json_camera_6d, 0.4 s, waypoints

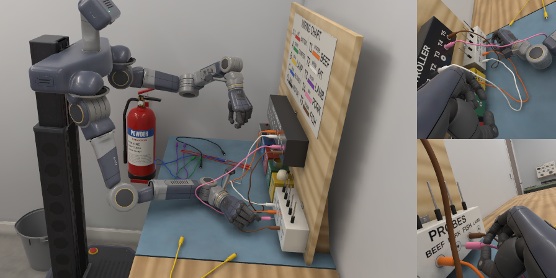R 168 262 1238, 84 52 -12, -8 -10 -99, 0, tips 17 37 106, 19 53 109, 6 45 62, -10 42 56, -22 42 50. L 99 -47 1466, -8 89 44, -36 -44 82, 9, tips 17 -29 106, 18 -64 108, 6 -43 74, -10 -40 66, -22 -39 59. Base. Camera 786, 7 -91 -41
{"right": {"position": [0.168, 0.262, 1.238], "rotation": [0.530, -0.847, 0.038, -0.080, -0.095, -0.992], "gripper": 0.000, "thumb": [0.017, 0.037, 0.106], "index": [0.019, 0.053, 0.109], "middle": [0.006, 0.045, 0.062], "ring": [-0.010, 0.042, 0.056], "little": [-0.022, 0.042, 0.050]}, "left": {"position": [0.099, -0.047, 1.466], "rotation": [-0.929, 0.097, -0.358, -0.362, -0.441, 0.821], "gripper": 0.009, "thumb": [0.017, -0.029, 0.106], "index": [0.018, -0.064, 0.108], "middle": [0.006, -0.043, 0.074], "ring": [-0.010, -0.040, 0.066], "little": [-0.022, -0.039, 0.059]}, "base": [0.000, 0.000, 0.000]}

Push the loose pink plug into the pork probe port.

{"right": {"position": [0.176, 0.266, 1.237], "rotation": [0.530, -0.847, 0.038, -0.080, -0.095, -0.992], "gripper": 0.000, "thumb": [0.020, 0.056, 0.094], "index": [0.023, 0.035, 0.095], "middle": [0.006, 0.045, 0.062], "ring": [-0.010, 0.042, 0.056], "little": [-0.022, 0.042, 0.050]}, "left": {"position": [0.099, -0.047, 1.466], "rotation": [-0.929, 0.097, -0.358, -0.362, -0.441, 0.821], "gripper": 0.010, "thumb": [0.017, -0.029, 0.106], "index": [0.018, -0.064, 0.108], "middle": [0.006, -0.043, 0.074], "ring": [-0.010, -0.040, 0.066], "little": [-0.022, -0.040, 0.059]}, "base": [0.000, 0.000, 0.000]}
